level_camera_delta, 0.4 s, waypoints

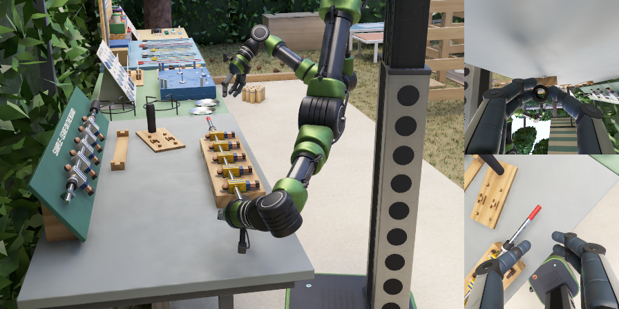R -25 528 2101, -36 93 12, 58 12 81, 33, tips 0 -26 145, 12 24 147, -12 25 146. L 5 630 1240, -4 54 84, -99 -15 5, 19, tips 0 19 145, 12 -16 145, -12 -19 147. Base. Camera 1514, -1 35 94, 100 3 0

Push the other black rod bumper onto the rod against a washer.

R500500501500500500501t500501500i500500500m500500500 L515513520502496493485t500496499i500500500m500509497 B500500500
